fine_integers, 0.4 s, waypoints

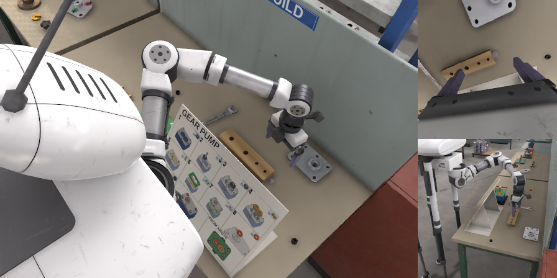R 694 -19 149, 0 0 -100, -17 -99 0, 110. Base. Camera 149 -290 998, 38 42 -82, 78 -63 3
69405,-1853,14924,31277,-2653,-5,10952,0,0,0

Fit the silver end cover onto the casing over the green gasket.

69401,-1832,14925,31271,-2652,-2,10952,790,-3140,12
